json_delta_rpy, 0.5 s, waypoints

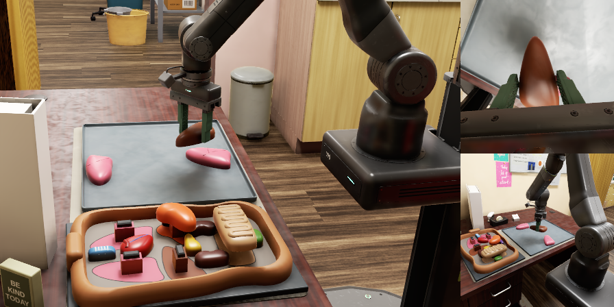R 487 -118 862, 0 0 -100, 62 -79 0, 56. Camera 750 1120 1401, -25 -87 -42, -97 25 5

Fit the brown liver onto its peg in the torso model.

{"arm": {"position": {"x": 39.7, "y": 146.1, "z": -0.4}, "rotation": {"roll": 0.4, "pitch": -0.4, "yaw": -44.4}, "grip": 0.42}}
